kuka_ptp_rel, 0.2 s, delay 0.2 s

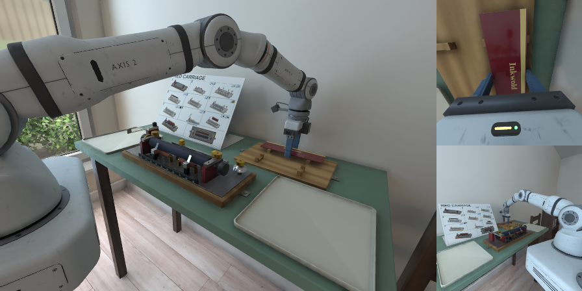R joints 1 68 44 0 68 -109, 803 -10 24, 0 0 -100, 95 31 0, 69. Torso joints 467. Base. Camera 179 -402 307, 55 75 -37, 81 -58 4

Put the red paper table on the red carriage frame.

PTP_REL {A1 0.23, A2 -2.34, A3 3.73, A4 -0.07, A5 -1.33, A6 14.81}
GRIP(59.7)
